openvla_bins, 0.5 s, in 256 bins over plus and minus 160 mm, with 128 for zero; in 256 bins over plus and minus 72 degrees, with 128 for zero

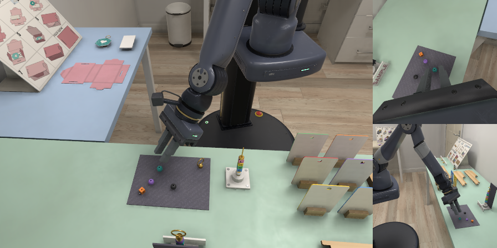R -62 76 633, -49 78 38, -51 -61 61, 21. Camera 566, -4 -69 -72

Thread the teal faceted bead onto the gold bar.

121 154 142 128 128 128 50
